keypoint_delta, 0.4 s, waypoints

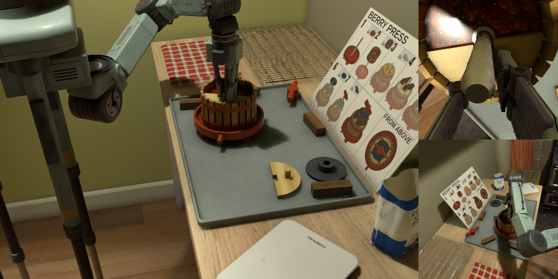R 19 628 1173, 1 100 0, 92 -1 -39, 21. Base. Camera 772, -2 56 83, 100 4 0

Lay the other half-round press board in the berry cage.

R519469471490499509506500491 B500500500
